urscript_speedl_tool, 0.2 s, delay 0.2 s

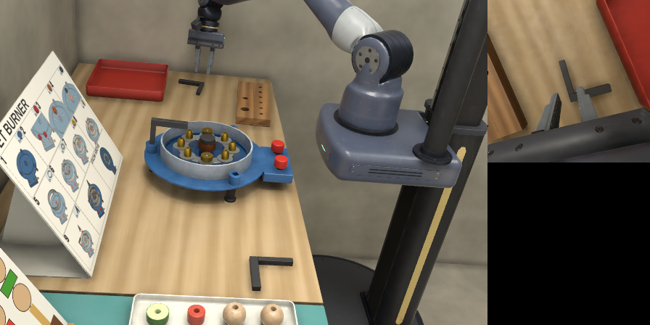R -60 637 1630, -3 96 -26, -99 0 11, 28. Base. Camera 701, 6 51 86, 99 -11 0

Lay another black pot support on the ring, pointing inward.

speedl(in_tool([-0.003, 0.000, 0.093, 0.01, -0.01, 0.03]), a=5)
rq_move(190)
set_base([0.000, 0.000, 0.00])
